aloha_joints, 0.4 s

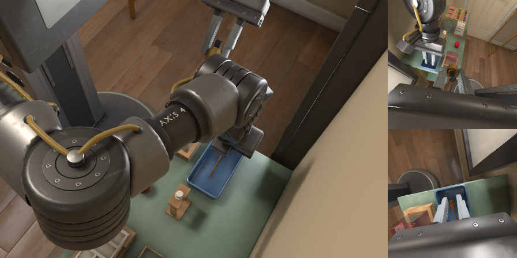R joints 97 15 -103 100 -64 6 -95, 504 -42 892, -1 24 -97, 100 1 0, 21. L joints 99 42 -93 134 -38 0 -79, 406 37 1039, 6 -77 -64, -100 -8 1, 26. Torso joints 694. Camera 592 -389 1597, -21 42 -88, 85 53 5
[1.736, 0.727, -1.620, 2.346, -0.661, -0.009, -1.382, 0.24, 1.691, 0.269, -1.805, 1.749, -1.112, 0.105, -1.656, 0.19, 0.694]

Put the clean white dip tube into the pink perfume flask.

[1.736, 0.726, -1.620, 2.347, -0.661, -0.010, -1.381, 0.15, 1.721, 0.318, -1.759, 1.813, -1.111, 0.099, -1.589, 0.19, 0.694]
